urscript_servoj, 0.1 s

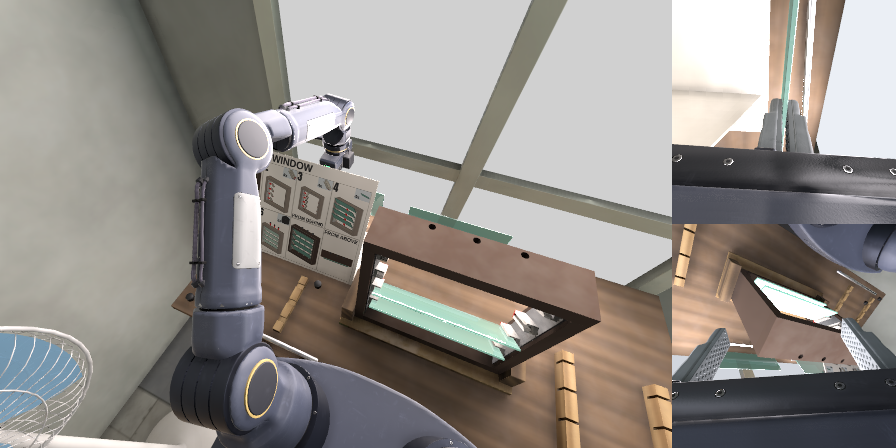R joints -27 -10 -33 83 0 109 -36, 298 -308 457, -6 43 -90, -51 77 40, 110. L joints 11 52 14 58 -32 72 97, 622 273 153, 1 -1 -100, 100 -2 1, 4. Torso joints 502. Base. Camera 42 29 750, 57 24 -78, 39 -92 0
servoj([-0.4734, -0.1677, -0.5815, 1.4538, -0.0080, 1.8988, -0.6351]) # right
rq_move(1) # right
servoj([0.1847, 0.9125, 0.2383, 1.0138, -0.5570, 1.2527, 1.6924]) # left
rq_move(247) # left
set_torso([0.502])
set_base([0.000, 0.000, 0.0000])

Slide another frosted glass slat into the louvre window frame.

servoj([0.1618, 0.8714, 0.2512, 0.9735, -0.5354, 1.3219, 1.6554]) # left
rq_move(255) # left
set_base([0.000, 0.000, 0.0004])
